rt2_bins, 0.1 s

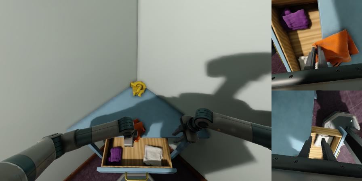R 383 -243 872, 0 24 -97, -100 2 0, 34. L 388 23 813, 7 -9 -99, 100 -2 7, 9. Base. Head 0 49. Camera 133 -2 1596, 66 0 -75, 0 -100 0

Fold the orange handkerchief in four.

0 128 128 128 128 128 128 187 124 128 122 128 129 128 244 128 128 128 128 128
